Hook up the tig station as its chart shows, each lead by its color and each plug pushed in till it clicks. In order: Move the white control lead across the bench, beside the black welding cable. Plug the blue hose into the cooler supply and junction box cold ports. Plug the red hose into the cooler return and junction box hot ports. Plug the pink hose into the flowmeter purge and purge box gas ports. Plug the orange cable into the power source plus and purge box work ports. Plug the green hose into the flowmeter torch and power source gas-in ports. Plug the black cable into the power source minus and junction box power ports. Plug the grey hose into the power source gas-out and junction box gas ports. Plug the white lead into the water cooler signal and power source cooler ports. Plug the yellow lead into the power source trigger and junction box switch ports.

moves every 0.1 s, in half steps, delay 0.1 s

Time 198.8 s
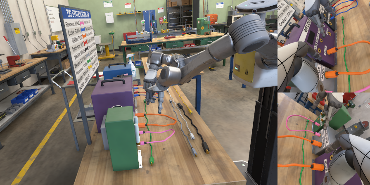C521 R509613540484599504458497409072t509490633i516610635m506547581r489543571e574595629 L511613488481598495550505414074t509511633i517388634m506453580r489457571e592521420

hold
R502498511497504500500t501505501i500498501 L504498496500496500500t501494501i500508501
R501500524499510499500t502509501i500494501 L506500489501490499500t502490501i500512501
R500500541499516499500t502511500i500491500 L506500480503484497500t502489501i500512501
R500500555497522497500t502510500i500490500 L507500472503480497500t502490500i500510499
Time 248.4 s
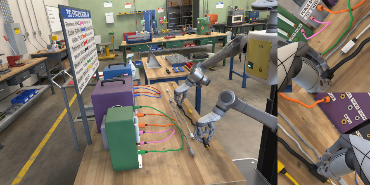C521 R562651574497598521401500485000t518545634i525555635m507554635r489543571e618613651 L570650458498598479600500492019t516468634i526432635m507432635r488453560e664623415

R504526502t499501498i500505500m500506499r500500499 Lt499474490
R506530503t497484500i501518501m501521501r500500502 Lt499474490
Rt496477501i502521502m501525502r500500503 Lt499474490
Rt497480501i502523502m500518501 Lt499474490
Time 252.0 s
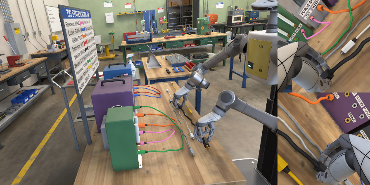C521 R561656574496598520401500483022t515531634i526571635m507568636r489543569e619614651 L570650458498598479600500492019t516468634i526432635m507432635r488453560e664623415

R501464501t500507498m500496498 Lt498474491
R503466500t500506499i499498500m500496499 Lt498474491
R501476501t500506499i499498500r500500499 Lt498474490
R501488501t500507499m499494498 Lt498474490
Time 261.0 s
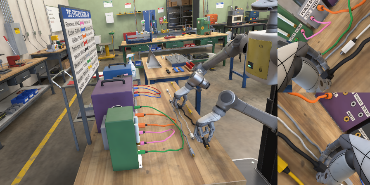C521 R561656574497598520401499487024t515530634i525571636m507570636r489544571e619615650 L570650458498598479600500492020t516468634i526433635m507432635r488453560e664623415

R499502501t500500499i500498500m500499500 Lt498474490
R499502501t501508498i500494499m500496498r500500499 Lt498474490
Rt501508498r500500498 Lt498474490
R501500501t501508499r500500497 Lt498474491
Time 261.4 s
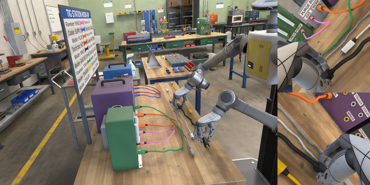C521 R561656574497598520401499487022t515530634i525569635m507568635r489544570e619615650 L570650458498598479600500492019t516468634i526433635m507432635r488453560e664623415

R501498501t501508498 Lt498474491
R501490501t501508498r500500498 Lt498474491
R501474501t501508498 Lt498474490
R503464500 Lt498474490
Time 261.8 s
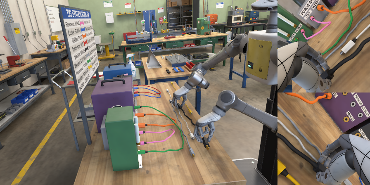C521 R561655574497598520401500487018t516533633i526568635m507566634r489544568e619615650 L570650458498598479600500492020t516468634i526433635m507432635r488453560e664623415

R504468502t500503500 Lt498474490
R501476501t500503500i500498500m500499500 Lt498474490
R501488501t499495502i500502501m500502502r500500504 Lt498474491i497512496
Rt499498502i500499501m500499502 Lt498474491
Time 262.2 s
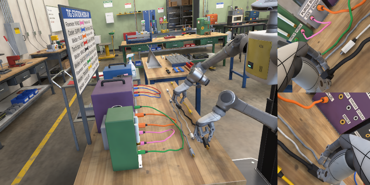C521 R561649574497598520401499487011t517538633i525565635m507565635r489543569e617613650 L570650458498598479600500492020t516468634i526432635m507432635r488453560e664623414

Rt500501501i500496500m500497501 Lt498474491
Rt501505500i500495500m500494500 Lt498474491
Rt501506500i500495500m500494500 Lt498474490
Ri500495500m500494500 Lt498474490
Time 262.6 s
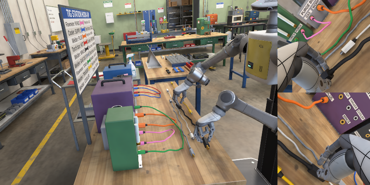C521 R561649574497598520401500487004t517540634i525560636m507560636r489544571e617613650 L570650458498598479600500492020t516468634i525432635m507432635r488453560e664623414

Rt501504500i500494500m500495500 Lt497474490
R501500501t501505500 Lt497474491
R501504501t501510497i499495498m500495497r500500499 Lt497474491
R501514501t502520492i497490496m499490495r500500497 Lt497474491
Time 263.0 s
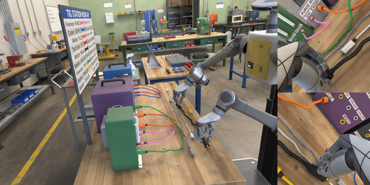C521 R561650574497598520401500487000t518545634i526555636m507555635r489544571e617613650 L570650458498598479600500492020t516468634i525432635m507432635r488453560e664623414

R504522502t502518493i498491496m499492496r500500497 Lt497474490
R504522502t501512495i499494497m499497497 Lt497474490
R504526502t499496499i501508500m500510500r500500501 Lt497474490
R504528502t497480500i501519501m501521501r500500503 Lt497474490
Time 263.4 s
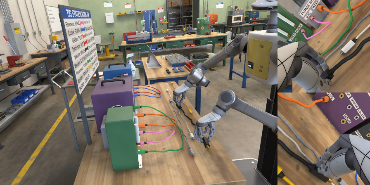C521 R560651574496598520401498487000t518546634i526555635m506553634r489544568e618614650 L571650458498598479600501492020t516468634i525432635m507432635r488453560e664623415

Rt496476501i501524502 Lt497474491
R504524504t496477501i501525503m500516501 Lt497474491
Rt498491500i501521502 Lt497474491
R503496503i500504500 Lt497474490
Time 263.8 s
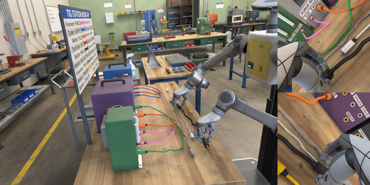C521 R560656574497598520401500487042t514521634i526581636m507578635r489544571e619615650 L570650458498598479600500492020t516468634i525432635m507432635r488453560e664623415

R506486500t500501500i500498500 Lt497474490
R503474503 Lt497474490
R501462507t500501500i500499500 Lt497474490
R500446514t500501500i500499500 Lt496474490
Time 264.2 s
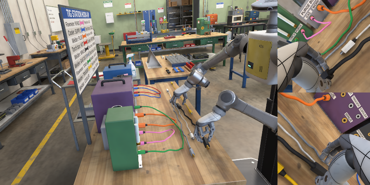C521 R561652574497598520401500487041t514522634i526579636m507579635r489544571e619615650 L570650458498598479600500492020t516468634i525432635m507432635r488453560e664623414

R499434523t500507499i499496499m500497499r500500499e485464519 Lt496474491
R499438525t500501500i500498500m500499500r500499500e487462524 Lt496474491
R501454524501498499500t500505500i500497500m500497500r500500499 Lt496474490
R499472517t500498501i500501501m500501501r500500501 Lt496474490
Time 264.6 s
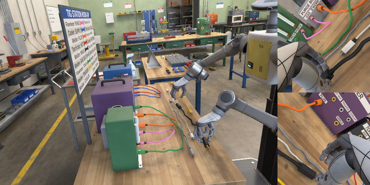C521 R560639579497598520401500486035t515526634i526576635m506577635r489543571e616607655 L570650458498598479600500492020t516468634i525432635m507432635r488453560e664623414

Ri500501500 Lt496474490i499512496
Lt496474490
Lt496474490
Rm500499500 Lt496474490
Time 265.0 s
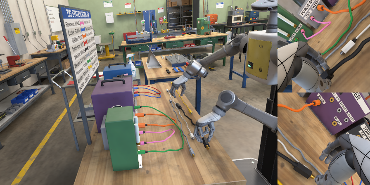C521 R560637580497598521401500486037t514524634i526577635m507578636r489543572e616606656 L570650458498598479600500492019t516468634i526432635m507432635r488453560e664623414

R503508497i500499500 Lt496474490
R506522489500498500500 Lt496474490
R509544480500496500500 Lt496474490
R511562473499494501500 Lt496474490
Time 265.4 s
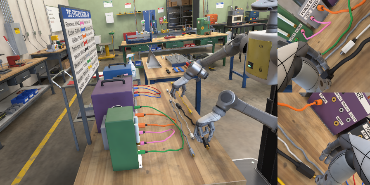C521 R561643578497598521401500484036t514524634i526576635m507577636r489543572e617609654 L570650458498598479600500492019t516468634i526432635m507432635r488453560e664623414

R509564478 Lt496474490
R506554486499496501500t500501500m500499500 Lt496474490
R504538493t501505500i500496500m500496500 Lt496474490
R501524499500500500500t501506500i500495500m500495500 Lt496474490
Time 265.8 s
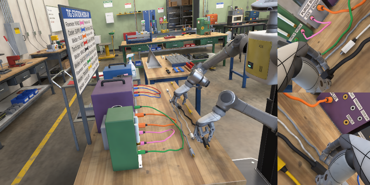C521 R562654574496598520402500482035t514525634i526576635m506576636r489543572e619614652 L570650458498598479600500492019t516468634i526432635m507432635r488453560e664623414

R500514500t501506500i500495500m500494500 Lt496474490
R499506501t501505500i500501500m500494500e497496500 Lt496474490
R499502501t501504500i500502500m500494500 Lt496474491
R499502501t500502499i500499500m500499499 Lt496474491
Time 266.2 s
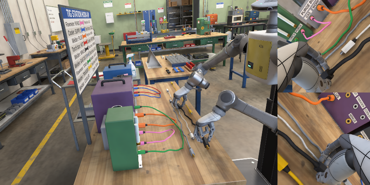C521 R561656574496598521402500482024t515530635i525573635m507569636r489543572e620615651 L570650458498598479600500492019t516468634i526432635m507432635r488453560e664623415

R499500501t501509498i500495499m500496498r500500498 Lt496474490
R499500501i500495499r500500497 Lt496474490
Rt501509498 Lt496474490
R501496501t501508498r500501498 Lt496474490
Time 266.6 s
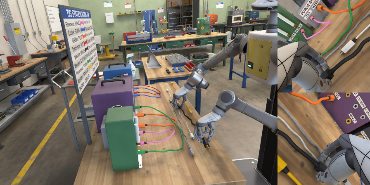C521 R561656574496598521402500482022t515531634i526571635m507569635r489543569e620615651 L570650458498598479600500492020t516468634i526432635m507432635r488453560e664623415

R503486500t501508498 Lt496474490
R501470501t501508498 Lt496474491
R501464501t500506499r500500499 Lt496474491
R501468501t500504499m500498499 Lt496474490
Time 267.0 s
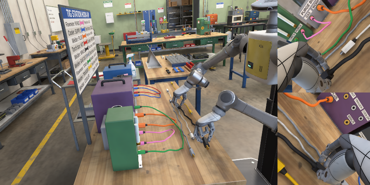C521 R561652574496598520402500482012t517538633i525568634m507565634r489544568e618613651 L570650458498598479600500492020t516468634i526432635m507432635r488453560e664623415

R503478500t500503499i500498500m500498499r500500499 Lt496474490
Rt499496501i500502501m500501501r500499504 Lt496474490
Rt499498502i500499501m500498502 Lt496474490
Ri500497501 Lt496474491
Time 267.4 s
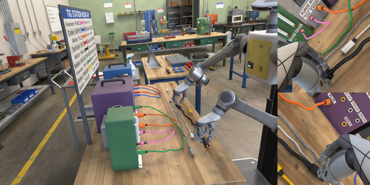C521 R561649574496598520402500482013t516537634i525568635m507565635r489543571e617612651 L570650458498598479600500492020t516468634i526432635m507432635r488453560e664623415

Rt500502501i500496500m500496500 Lt496474491
Rt501504500i500495500m500494500 Lt496474491
Rt501505500i500495500 Lt496474490
Rt501505500i500495500m500495500 Lt496474490
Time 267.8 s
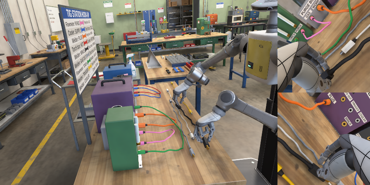C521 R561649574496598521402500482005t517540634i526563636m507559636r489543571e617612651 L570650458498598479600500492020t516468634i526432635m507432635r488453560e664623415

Rt501504500i500494500m500496500 Lt496474490
R501502501t501504500i500494500 Lt496474490
R501508501t501509497i499495498m500495497r500500499 Lt496474491
R503516500t502519493i498491496m499491495r500500497 Lt496474491
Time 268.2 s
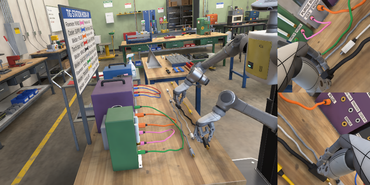C521 R561650574496598520402500482000t518545634i526556636m507554635r489543571e618613651 L570650458498598479600500492020t516468634i526432635m507432635r488453560e664623415

R504522502t502518492 Lt496474491
R503520503t500509496i499497498m500499498 Lt496474490
R503526503t498490500i502512501m501515501r500500501 Lt496474490
R503526503t496477501i502519502m501524502r500500503 Lt496474490
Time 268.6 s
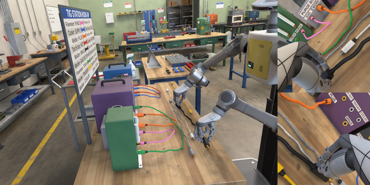C521 R560652573495598520402499482000t518545633i525556633m506556634r489543569e619614651 L571650458498598479600501492020t516468634i526432635m507432635r488453560e664623415

R504524504t496476501i502521502m500523502 Lt495474490
Ri503527503 Lt495474491
Ri502531505 Lt495474491
R503514506t500499500i501532505 Lt495474490
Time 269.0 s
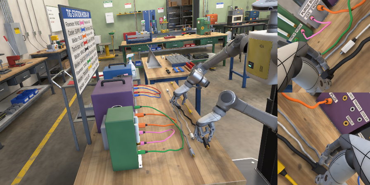C521 R561654573496598520402500482040t514522634i527578635m507579636r489543571e619615651 L570650458498598479600500492020t516468634i526432635m507432635r488453560e664623415

R500498503i499509501 Lt495474490
R503470503i499493500 Lt495474490
R504454507t500502500i500499500m500499500 Lt495474490
R501440516i500499500 Lt495474491
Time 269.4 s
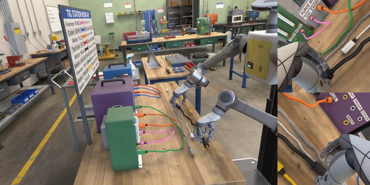C521 R561650574496598520402500482043t514523634i526585636m506579636r489543571e618613651 L570650458498598479600500492020t516468634i526432635m507432635r488453560e664623414

R496434525t500501500i500497500e484460521 Lt495474491
R495444527 Lt495474491
R496460523i500495500 Lt495474490
R501478513t500502500i500499500m500499500 Lt495474490
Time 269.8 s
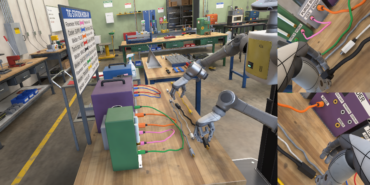C521 R560639579496598520402500482040t514524634i526582636m506578636r489543571e617607655 L570650458498598479600500492020t516468634i526432635m507432635r488453560e664623415

R503490506t500500499i500496500 Lt495474490
Rt500499500 Lt495474490
Rt500499500 Lt495474491
Lt495474491
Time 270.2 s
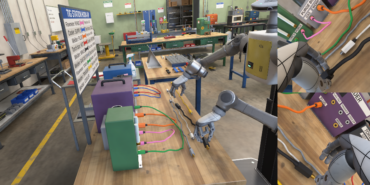C521 R560637580496598520402500482038t514523634i526577636m506577636r489543571e616606656 L570650458498598479600500492020t516468634i526432635m507432635r488453560e664623414

Lt495474490
R500506500497498500500 Lt495474490
R500518497493498498500 Lt495474490
R500532494489500497500m500501500 Lt495474490
R499544490484500498500 Lt495474491
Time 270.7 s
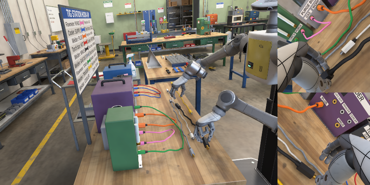C521 R559640579497598517402501481038t514524634i526577636m506577636r489543571e618607657 L570650458498598479600500492020t516468634i526432635m507432635r488453560e664623415

R499550490484500498500 Lt495474491
R500546492484500498500 Lt495474490
R500540494486500500500 Lt495474490
R501532499490500498500 Lt495474490
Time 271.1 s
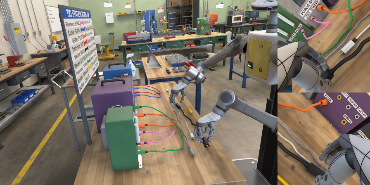C521 R559652576499600505402500481038t514524634i526577636m506578636r489543571e624614657 L570650458498598479600500492020t516468634i526432635m507432635r488453560e664623415

R503522500494500500500 Lt495474491
R507516502496502501500 Lt495474491
R511510503497504500500e508504503 Lt495474490
R517504503497506500500e506502503 Lt495474490
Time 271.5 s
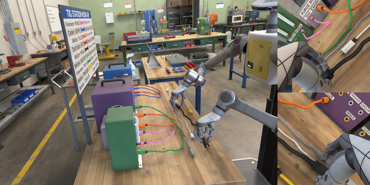C521 R560656576500600502402500482038t514524634i526577636m506578636r489543571e627616658 L570650458498598479600500492020t516468634i526432635m507432635r488453560e664623415

R521500502500506500500 Lt495474490
R523500504500506500500 Lt495474491
R521500502500506500500 Lt495474491
R518498502503506500500 Lt495474490
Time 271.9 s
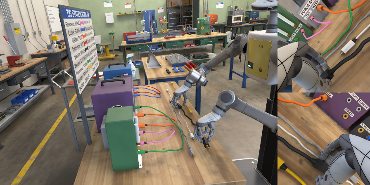C521 R563656577500600501401500487038t514524634i526578636m506578636r489543571e629617658 L570650458498598479600500492020t516468634i526432635m507432635r488453560e664623415

R511498498507504502500 Lt495474490
R503498494511502500500 Lt495474490
R497496494511502500500 Lt495474490
Lt495474491
